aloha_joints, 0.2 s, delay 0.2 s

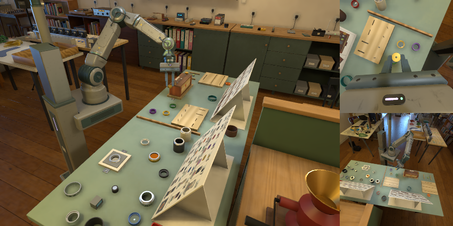R joints -12 39 -73 108 13 54 73, 337 -376 159, -33 -33 -88, -71 70 0, 23. Torso joints 488. Base. Camera -489 -1122 680, 63 56 -54, 68 -74 2
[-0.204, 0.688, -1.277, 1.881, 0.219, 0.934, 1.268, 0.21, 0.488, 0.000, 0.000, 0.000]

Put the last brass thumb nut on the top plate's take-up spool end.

[-0.294, 0.767, -1.231, 1.723, 0.254, 1.084, 1.395, 0.12, 0.488, 0.000, 0.000, 0.000]
